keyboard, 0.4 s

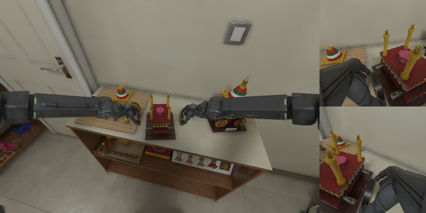R 112 510 418, -53 84 -13, -1 15 99, 39, tips 13 5 105, 13 75 106, 6 38 53, -9 36 47, -18 35 43. L -107 508 417, 53 84 -13, 0 -15 -99, 39, tips 13 -5 104, 12 -75 106, 5 -38 53, -9 -36 47, -18 -35 43. Base. Head 0 45. Camera 607, 0 71 70, 100 0 0

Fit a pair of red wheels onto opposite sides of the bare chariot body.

R> a12 f32 w55 x15 L> d11 f31 w53 x15
